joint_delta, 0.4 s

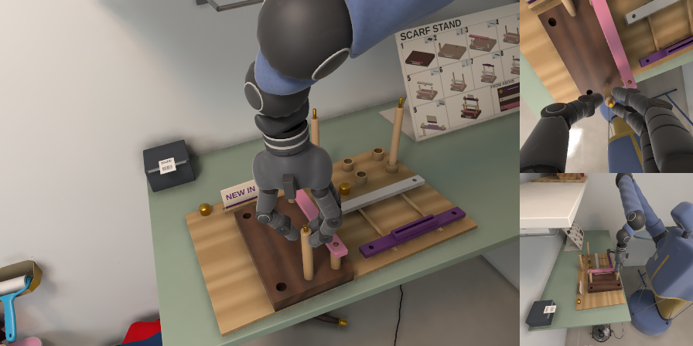R joints 138 10 -100 121 -66 39 -47, 482 114 164, 2 -6 -100, -31 -95 5, 13, tips 0 -17 176, 15 18 178, -15 19 178. Torso joints 421. Base. Camera 90 203 607, 78 -7 -62, -19 -97 -12

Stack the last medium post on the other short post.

R512503506489491519488503t500496500i500501501m500500500 B500500500
